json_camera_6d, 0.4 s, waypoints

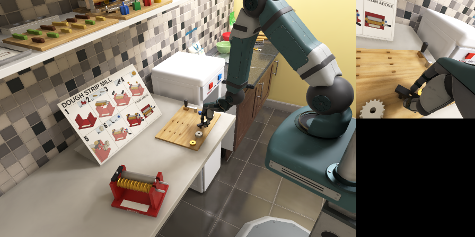R 123 20 1124, -26 84 48, -31 -54 78, 8, tips 15 30 125, 16 63 126, 7 43 74. Base. Camera 1585, -8 -80 -59
{"arm": {"position": [0.123, 0.020, 1.124], "rotation": [-0.915, -0.058, -0.398, -0.305, -0.544, 0.781], "gripper": 0.008, "thumb": [0.015, 0.030, 0.125], "index": [0.016, 0.063, 0.126], "middle": [0.007, 0.043, 0.074]}, "base": [0.000, 0.000, 0.000]}

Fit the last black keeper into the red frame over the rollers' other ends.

{"arm": {"position": [0.123, 0.020, 1.124], "rotation": [-0.915, -0.059, -0.399, -0.305, -0.544, 0.781], "gripper": 0.000, "thumb": [0.015, 0.035, 0.124], "index": [0.016, 0.057, 0.126], "middle": [0.007, 0.043, 0.074]}, "base": [0.000, 0.000, 0.000]}
